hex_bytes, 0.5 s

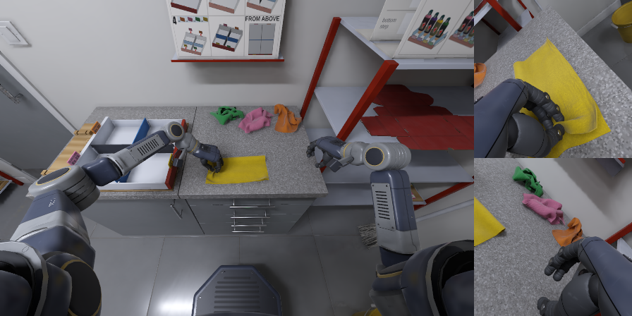R 283 503 385, -5 99 16, -34 -17 93, 30, tips 15 24 124, 24 69 126, 6 69 125, -10 40 66, -21 39 59. L -99 618 420, 5 100 0, -100 5 -3, 0, tips 19 -44 122, 24 -58 125, 6 -53 123, -10 -42 60, -22 -40 54. Base. Head 0 52. Camera 634, 0 79 61, 100 0 0

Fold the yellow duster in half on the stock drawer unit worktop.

800800800800800800B0480080080080080080080080080080080080080080080080C7FF812800800800C4F7F388B8128017BF8117FE7AE80F80180B82D7FF80581D800800800800800
